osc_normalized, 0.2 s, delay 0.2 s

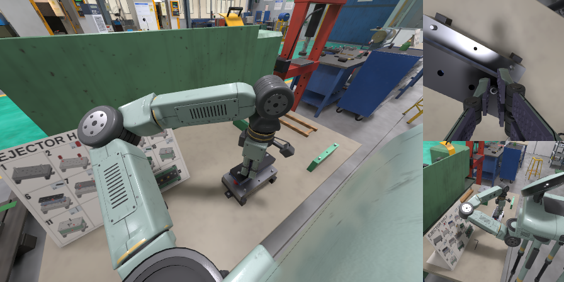R 376 -301 133, -1 0 -100, -44 90 0, 9. Base. Camera 224 -47 505, 61 -42 -67, -57 -82 0

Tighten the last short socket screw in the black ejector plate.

[0.012, -0.011, -0.002, 0.001, 0.001, 0.630, 0.75, 0.000, 0.000, 0.000]
